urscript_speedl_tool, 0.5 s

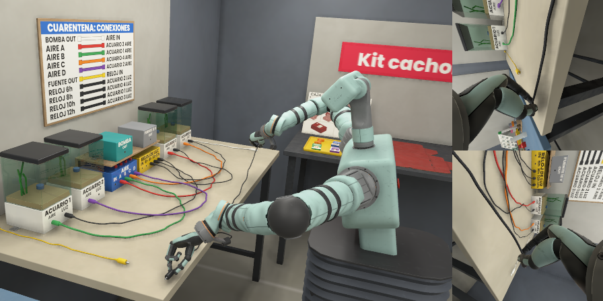R 179 540 1800, 23 71 67, -95 0 32, 0, tips 13 31 104, 13 47 105, 6 37 57. L -100 659 979, -27 73 -62, 92 0 -40, 0, tips 13 -31 103, 14 -47 105, 6 -37 56. Base. Camera 1501, 2 30 95, 100 -7 0

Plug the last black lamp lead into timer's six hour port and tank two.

speedl(in_tool([-0.011, -0.005, 0.004, 0.00, 0.00, 0.00]), a=5) # right
rq_move(255) # right
set_thumb([0.000, 0.000, 0.000]) # right
set_index([0.000, 0.000, 0.000]) # right
set_middle([0.000, 0.000, 0.000]) # right
speedl(in_tool([-0.104, -0.001, -0.129, -0.07, -0.05, -0.07]), a=5) # left
rq_move(255) # left
set_thumb([0.000, 0.000, 0.000]) # left
set_index([0.000, 0.000, 0.000]) # left
set_middle([0.000, 0.000, 0.000]) # left
set_base([0.000, 0.000, 0.000])
